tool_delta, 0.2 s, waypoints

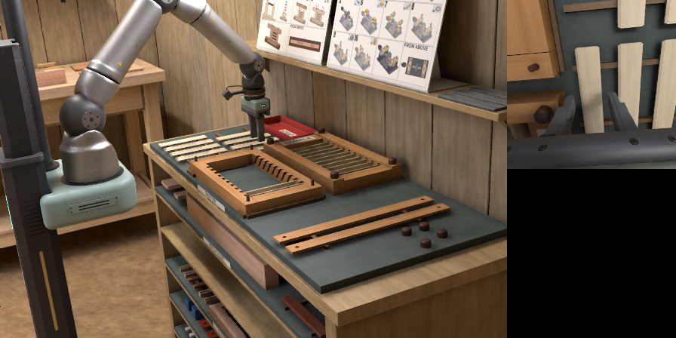R -32 569 1957, 0 100 0, -42 0 91, 44. Base. Camera 640, -3 33 94, 100 8 0

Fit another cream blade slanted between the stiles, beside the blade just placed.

R500499515
